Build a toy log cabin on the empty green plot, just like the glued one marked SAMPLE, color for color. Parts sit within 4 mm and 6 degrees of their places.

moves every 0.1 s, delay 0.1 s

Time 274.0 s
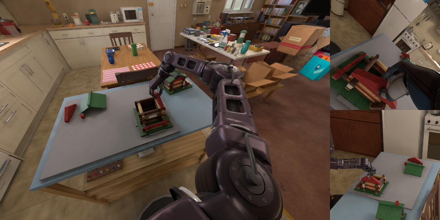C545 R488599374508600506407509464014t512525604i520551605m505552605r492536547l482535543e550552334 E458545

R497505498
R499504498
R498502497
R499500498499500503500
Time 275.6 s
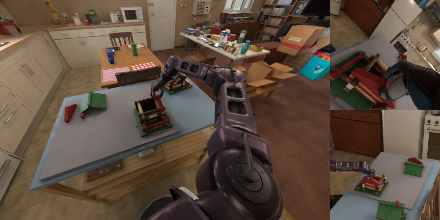C545 R489602374498600505406500465015t513525604i520552605m506552605r492536547l482535543e553555333 E458545

Rt500495500i500505500m500505500
Rt500494500i500507500m500506500r500500503l500500502
Rt500497500i500505500r500499503l500499503
Rr500500504l501498505
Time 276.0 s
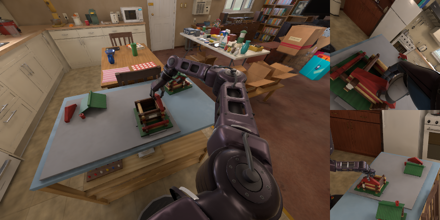C545 R489602374498600505406500465025t512520604i520557605m506557605r492536548l482535543e553555333 E458545

R500499499r500500503l500499503
R500492499r500500503l500500503e499494500
R498483499l500500502
R492473498r500500502
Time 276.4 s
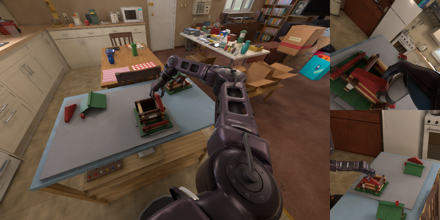C545 R489601374498600505406500465028t512519604i520560605m506560605r492535552l482533548e553554333 E458545

R484469497
R469475496502501500500l501500501
R455484494503502501500r500499501
R447493493504503501500
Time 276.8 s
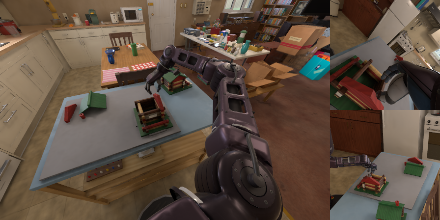C545 R482591373498600506406500465028t512519604i520560605m506560605r492535554l482533549e549550334 E458545

R446497493503503501500e468494506
R451499494503502501500r500499501e469493504
R459499495503502502500
R471500496
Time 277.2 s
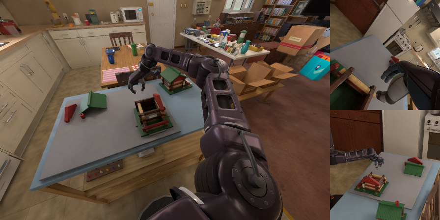C545 R461589371497599510405500468028t512519604i520560605m506560605r492534555l483533550e536548337 E458545

R481500497
R491500498501500500500
hold
hold
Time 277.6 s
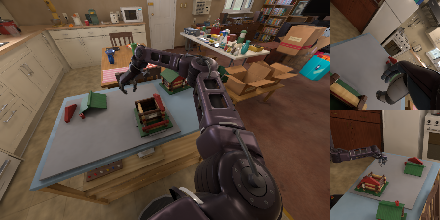C545 R452589370496599512405500470028t512519604i520560605m506560605r492533556l483533550e529547337 E458545

hold
hold
hold
B505505500
B513513500
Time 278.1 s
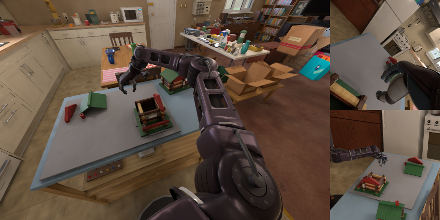C545 R452589370496599512405500470028t512519604i520560605m506560605r492533556l483533550e529547337 E458545

B521521499
B529529499
B537537500
B542542500
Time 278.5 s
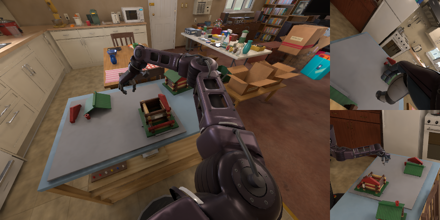C545 R451589370496599512405500470028t512519604i520560605m506560605r492533556l483533550e528547337 E458545

B544545499
B545546499
B546546499
B543543499
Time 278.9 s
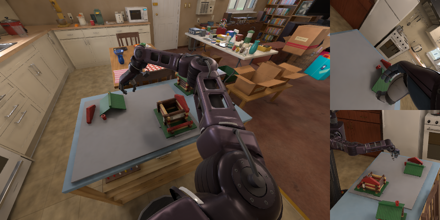C545 R452589370496599512405500470028t512519604i520560605m506560605r492533556l483533550e529547337 E458545

B539539499
B533533500
B526526500
B518518500
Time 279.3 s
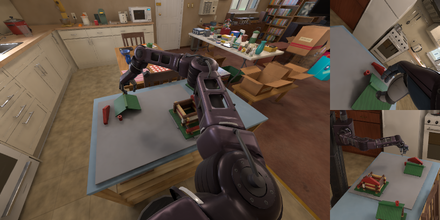C545 R453589370496599512405500470028t512519604i520560605m506560605r492533556l483533550e531547337 E458545

B509509500
hold
hold
hold
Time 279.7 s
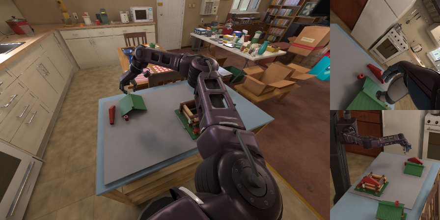C545 R453589370496599512405500470028t512519604i520560605m506560605r492533556l483533550e531547337 E458545

hold
R489500498
R480499497
R465499495502501500500
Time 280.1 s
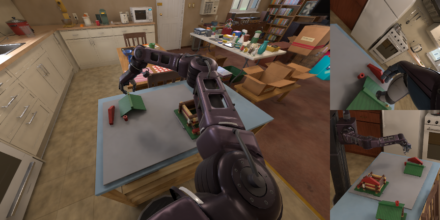C545 R451589370496599512405500470028t512519604i520560605m506560605r492533556l483533550e528547337 E458545

R452500494503502501500
R444503493503502501500
R444509493503502501500
R450522494504503501500
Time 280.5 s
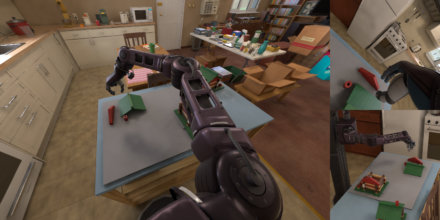C545 R433590369496599514404500471028t512519604i520560605m506560605r492533556l483533550e512548336 E458545

R461535495504503501500e462518490
R475542497503502501500e475519491
R486543498503501501500
R494534499502501501500
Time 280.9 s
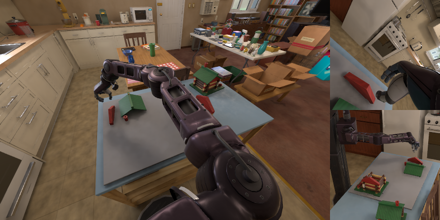C545 R417603367496598518403501475028t512519604i520560605m506560605r492533556l483533550e496554332 E458545

R498522498
R499510498
hold
R500500499
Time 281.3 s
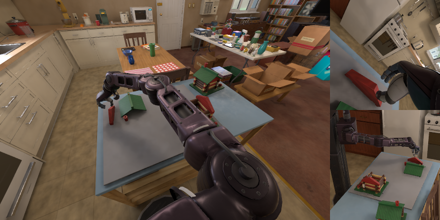C545 R415613367495598520403500475028t512519604i520560605m506560605r492533556l483533550e494560331 E458545

hold
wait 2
R501502499
R501506498
R501512498
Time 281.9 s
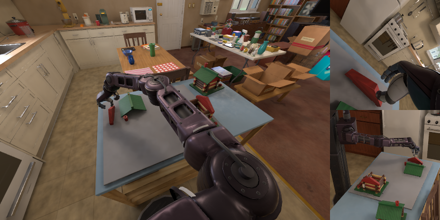C545 R415614367495598520403500475028t512519604i520560605m506560605r492533556l483533550e494561331 E458545

R500516498
R500516499
R500514499
R500511499
